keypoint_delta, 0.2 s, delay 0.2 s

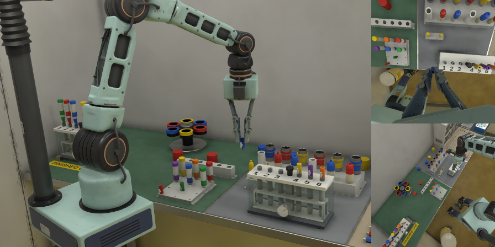R 130 540 1435, -1 100 0, 98 1 -22, 11. Base. Camera 1640, -2 32 95, 100 7 0

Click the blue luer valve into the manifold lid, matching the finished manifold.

R578489457513500498490499503 B500500500
